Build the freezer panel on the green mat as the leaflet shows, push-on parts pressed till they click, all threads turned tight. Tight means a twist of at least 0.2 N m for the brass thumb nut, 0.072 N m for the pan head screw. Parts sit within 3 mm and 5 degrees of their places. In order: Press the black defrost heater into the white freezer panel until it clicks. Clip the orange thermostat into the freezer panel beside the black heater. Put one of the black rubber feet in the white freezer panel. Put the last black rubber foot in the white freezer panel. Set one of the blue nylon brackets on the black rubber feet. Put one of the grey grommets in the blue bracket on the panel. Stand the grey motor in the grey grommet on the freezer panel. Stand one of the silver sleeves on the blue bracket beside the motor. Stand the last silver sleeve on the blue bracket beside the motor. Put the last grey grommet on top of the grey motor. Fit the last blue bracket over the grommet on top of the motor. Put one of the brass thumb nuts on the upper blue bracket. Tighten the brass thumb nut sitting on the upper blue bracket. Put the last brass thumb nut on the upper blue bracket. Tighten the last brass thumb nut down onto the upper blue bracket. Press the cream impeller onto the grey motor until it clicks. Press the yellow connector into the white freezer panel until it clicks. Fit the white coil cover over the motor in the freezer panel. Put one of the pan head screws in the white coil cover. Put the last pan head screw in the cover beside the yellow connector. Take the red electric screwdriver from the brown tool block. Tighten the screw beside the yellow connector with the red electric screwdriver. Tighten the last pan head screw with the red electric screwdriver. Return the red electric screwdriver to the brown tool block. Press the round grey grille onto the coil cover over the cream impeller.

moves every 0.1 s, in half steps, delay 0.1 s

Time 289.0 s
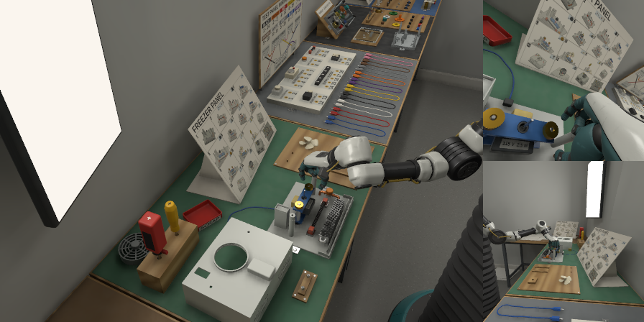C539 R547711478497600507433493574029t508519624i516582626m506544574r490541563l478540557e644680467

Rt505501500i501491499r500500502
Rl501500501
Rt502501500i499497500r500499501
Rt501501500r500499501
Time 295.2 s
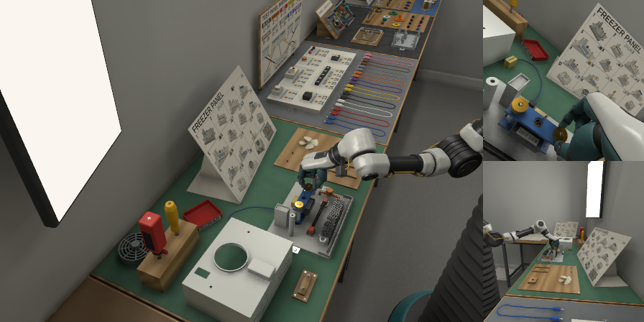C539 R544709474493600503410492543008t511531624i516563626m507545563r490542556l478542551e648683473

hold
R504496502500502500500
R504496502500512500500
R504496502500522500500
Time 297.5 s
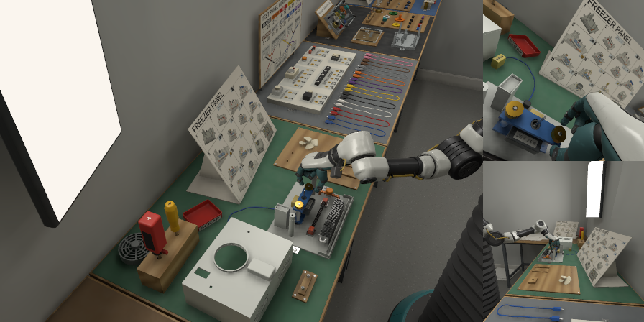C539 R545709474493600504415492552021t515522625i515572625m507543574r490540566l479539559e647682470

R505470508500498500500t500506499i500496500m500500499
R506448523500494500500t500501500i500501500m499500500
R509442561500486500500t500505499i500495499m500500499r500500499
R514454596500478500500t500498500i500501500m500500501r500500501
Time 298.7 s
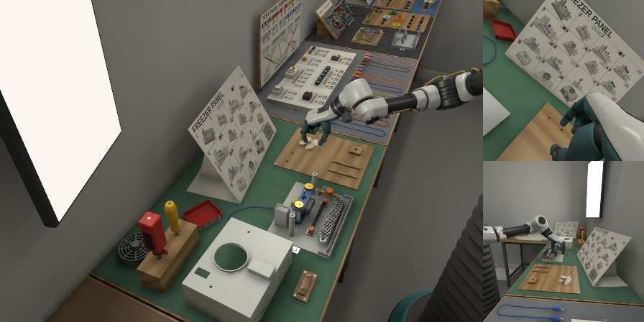C539 R554703526495600502404495528019t515524624i515571626m507543574r490540566l479539559e660660533

R510524621499514494500
R504524619497520494500
R500532592498518496500
R499540560500512496500
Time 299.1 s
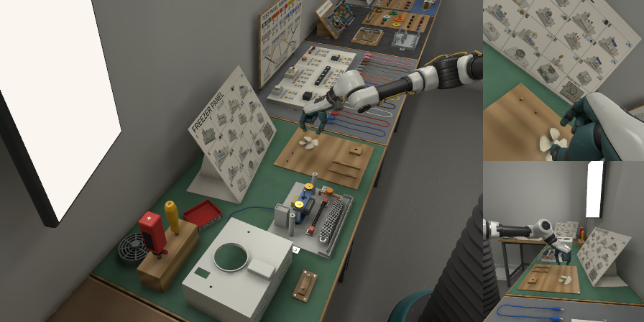C539 R555709548499600500407499538019t515524624i515571626m507543574r490540566l479539559e660652540

R502532526
R501512506500502500500
hold
hold
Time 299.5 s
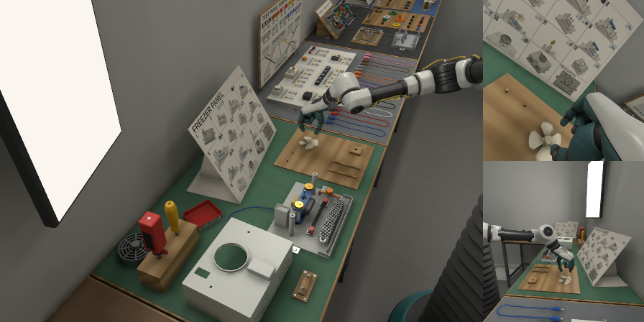C539 R555713551500600500408500540019t515524624i515571626m507543574r490540566l479539559e659655537

hold
R502516498t500504500i500495499r500500499
R502532498502502498500t501515497i502484496m500500498r500500498l500501498
R502544498t501506499i501493498m500500499r500500499l501500500
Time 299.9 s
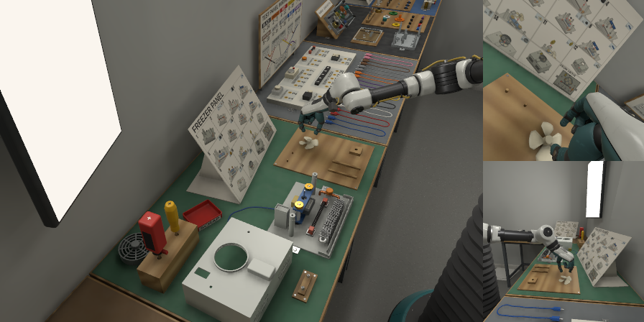C539 R555716551500600500408500540011t515528624i516565625m507543574r490540566l478539559e659657535

R500540498t501517495i502484495m500500497r500501498l500500498
R502534498t499493502i498507502m500500501r500500501l500500501
R502522498l500500501
R502510498t499489503
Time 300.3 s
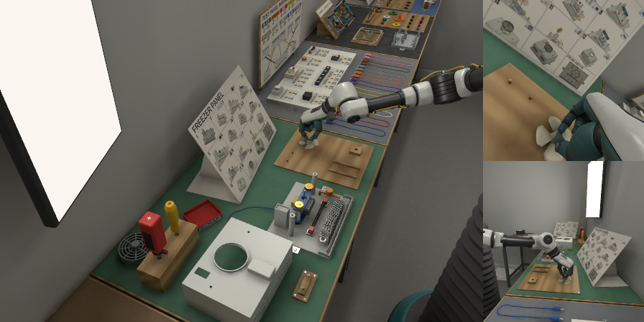C539 R555723551501600501409500541007t515531623i516563624m507543573r490540565l478539559e657662531

Rt500495501
R500496498
hold
hold
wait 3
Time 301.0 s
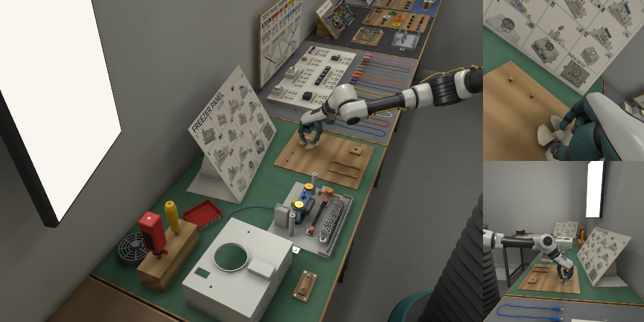C539 R555724552500600501409500541014t515526624i515566625m507543574r490540566l479539559e657662530

R502494498
hold
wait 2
Rt500506500i500496500
hold
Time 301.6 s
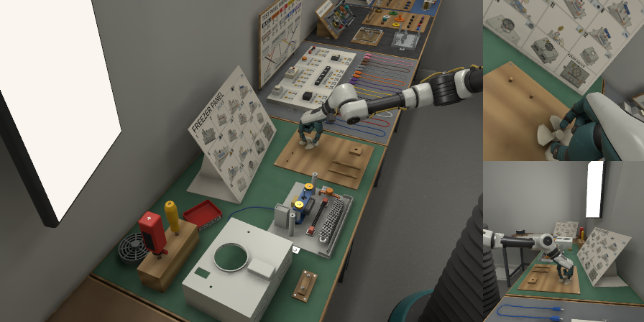C539 R555724552500600501409500541013t515527624i515566625m507543574r490540566l479539559e657662530

hold
Rt500505500i500496500
Rt500504500i500496500
Rt500505500
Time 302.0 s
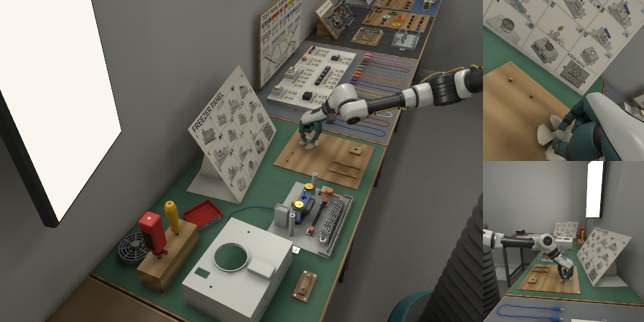C539 R555724552500600501409500541005t515533625i515562625m507543574r490540566l479539559e657662530

Rt501506498i501494498
Rt502519493i503482493m500500498r500500498l500500498
Rt504530486i506471486m500500497r500500497l501500497
Rt504533484i506469484m500500497
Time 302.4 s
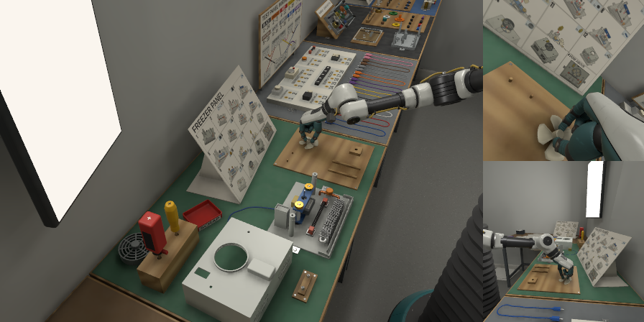C539 R555724552500600501409500541001t515536624i516560625m507544572r490540564l479539558e657662530

Ri507468483m500500497r500500497l501501497
Rm500500497r500500497
Rm500500497l500500498
Rm500500497r500500497l500500498
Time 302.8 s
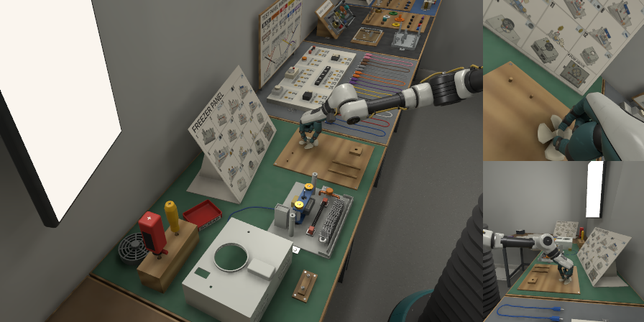C539 R555724552500600501409500541001t515536624i516560625m507544568r490540561l479540555e657662530

hold
Rm500500497r500501497l500501498
R501482492500502500500
R500454482500504502500m500500497r500501498l500501498
R498430458500510502500
